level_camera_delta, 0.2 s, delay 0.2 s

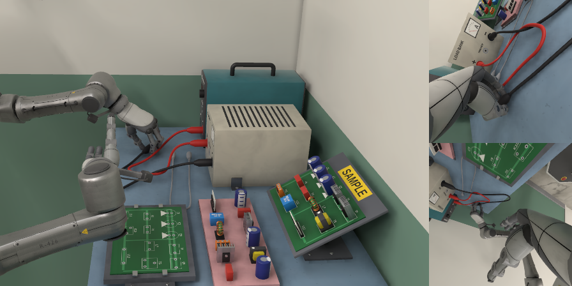R -215 498 1142, -4 -47 88, -31 84 44, 104, tips 9 -10 133, 25 112 135, 7 113 135, -11 113 131. L -174 704 1546, 18 92 34, -93 5 36, 21, tips 15 -32 134, 26 -68 136, 7 -69 135, -11 -44 71. Base. Camera 723, 2 40 91, 100 -4 0

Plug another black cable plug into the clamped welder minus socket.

R500500500i500500500r500500500 L499502500500500500482t501492498i499509499m500506498r500500500 B500500500
